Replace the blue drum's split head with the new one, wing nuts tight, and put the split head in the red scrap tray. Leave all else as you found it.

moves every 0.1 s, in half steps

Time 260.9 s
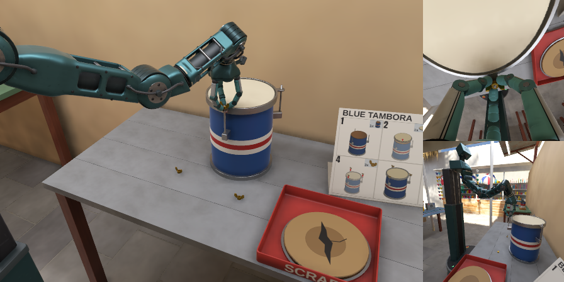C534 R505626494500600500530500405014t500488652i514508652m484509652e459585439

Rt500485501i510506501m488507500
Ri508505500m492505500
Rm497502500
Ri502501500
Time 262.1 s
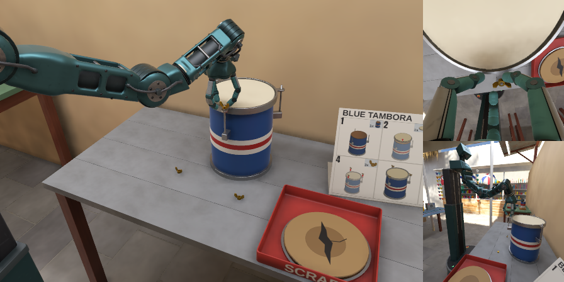C534 R502625493501600500541500409039t500472653i524514653m476514652e458586439

R534500472
R555500511
R544500532
R490500547
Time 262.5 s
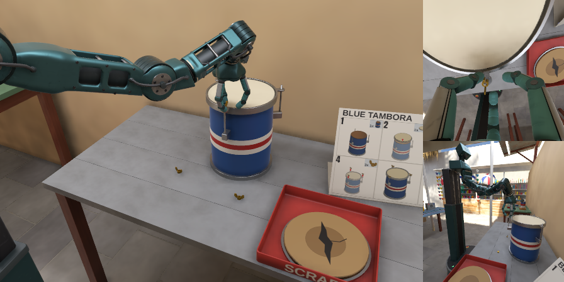C534 R509625491500600500541500409040t500471653i524514653m476514652e463577439

R444502539
R446502480m500500501
R478500437
R522500456
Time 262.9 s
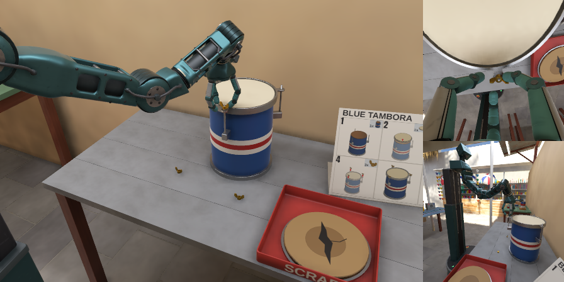C534 R502625491501600501541500409040t500472653i525514653m475514653e458588438

R552500499
R555500527
R508500541
R451500548
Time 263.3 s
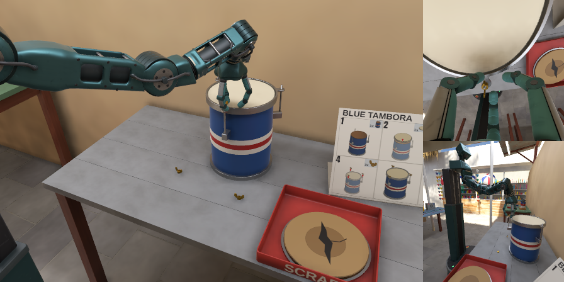C534 R509625494500600500541500409040t500472653i524514653m476514653e463577440

R440502499
R465500442m501499499
R510502446
R546502488
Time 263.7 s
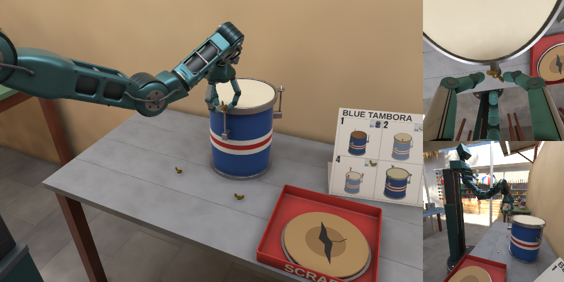C534 R502625490501600501541500409040t500472653i525514653m476514653e458588437

R561500522
R526500538
R463500552
R439502518
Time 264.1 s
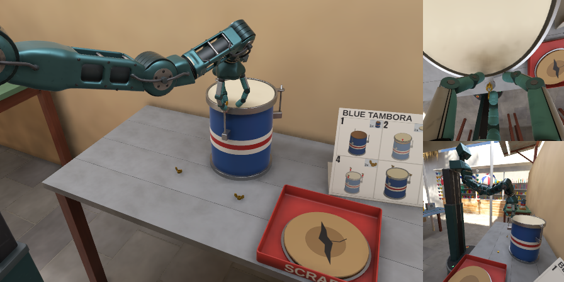C534 R507625496500600500541500409040t500472653i524514653m475514652e461578441

R454500454
R498500440
R535502477
R558500515
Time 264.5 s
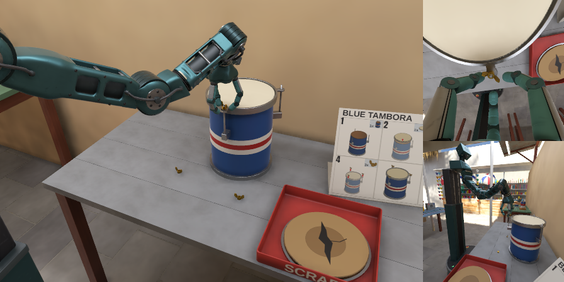C534 R504625489500600501541500409040t500472653i524514653m476514652e459586437

R541500532
R484500549
R442500535
R448500473
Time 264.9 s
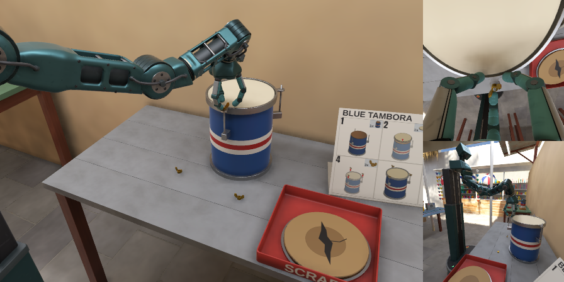C534 R504625497500600500541500409040t500472653i524514653m475515652e459581441

R484500437
R525502459
R553500501
R555500527
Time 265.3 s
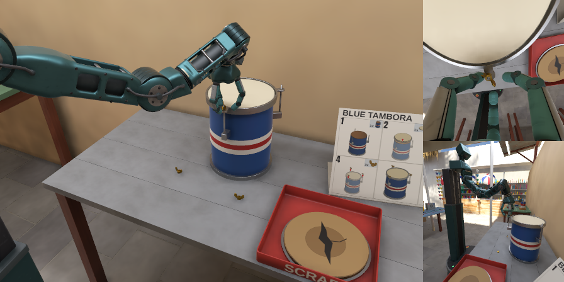C534 R505625489500600501541500409040t500472653i524514653m476514652e461583438

R508500544
R452500550t500502499
R442500498
R465500442
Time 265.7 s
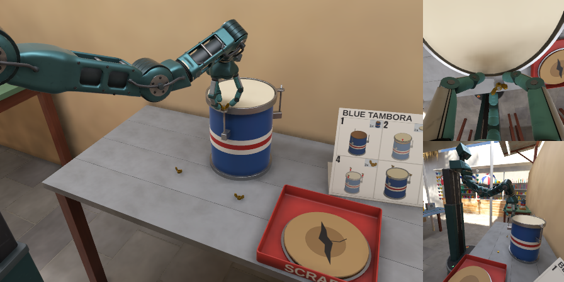C534 R504625497500600500541500409040t500473652i524514653m475515653e458584441

R510500446
R543502488t500499500
R560500521
R530500538
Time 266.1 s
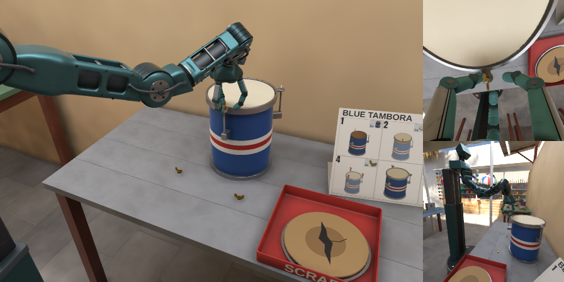C534 R507626490500600501541501409040t500472652i524514653m476514652e462580438

R472500553
R441500524t500501500
R452500458
R491500437
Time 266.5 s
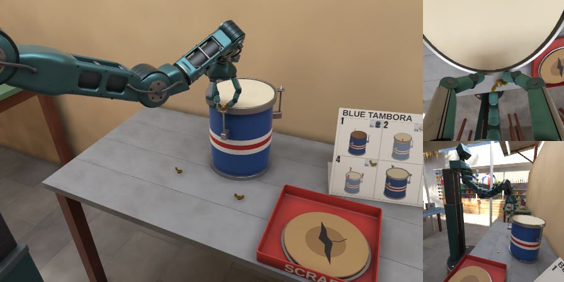C534 R502625493501600501541500409041t500472652i526515653m475514652e458587439

R531502472
R557500510
R549500529
R496500545
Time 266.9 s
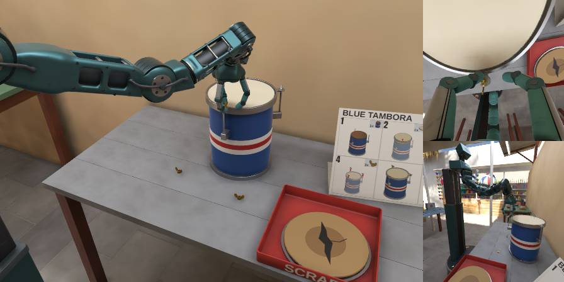C534 R510626492500600500541500409040t500471653i524514653m476514652e463578439

R448500543
R445500486
R472498439
R517502453
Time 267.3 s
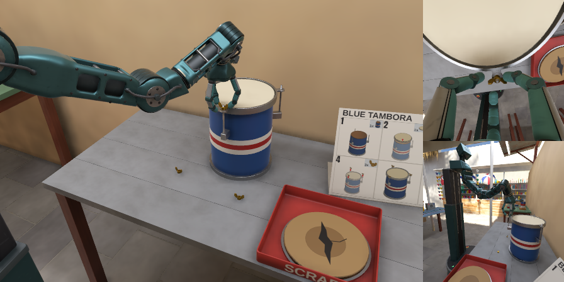C534 R501626491501600501541500409040t500472652i525515653m476514652e457588438

R549502496
R561500525
R521500539
R461500551t500502500
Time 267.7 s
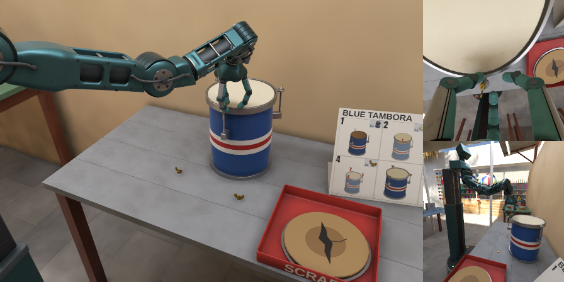C534 R510626493500600500541500409040t500472652i524514653m476514652e463577440

R439500512
R458498449
R494500448
R521502495
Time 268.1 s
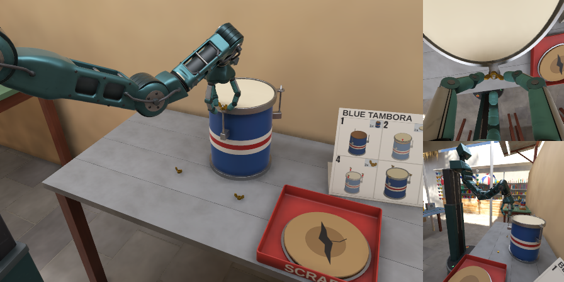C534 R501626490501600501541500409041t500471653i525515653m476514652e457589437

R527500523
R517502517t500503499
hold
hold
